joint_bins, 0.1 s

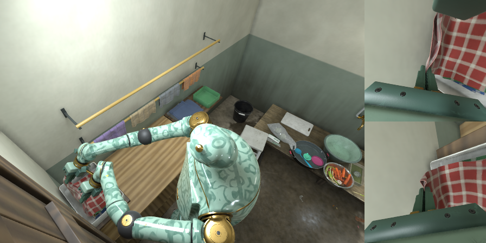R joints 62 8 -42 51 65 -64 -91, 701 -78 1302, 61 40 -69, -49 -50 -72, 3. L joints 81 -6 -95 57 74 -107 54, 602 19 1298, 60 38 -70, -50 -51 -70, 3. Torso joints 660. Base. Camera 178 358 2275, -7 -64 -76, -100 5 4

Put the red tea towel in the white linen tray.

128 130 127 130 131 117 133 0 126 127 131 127 133 129 126 1 128 128 128 128
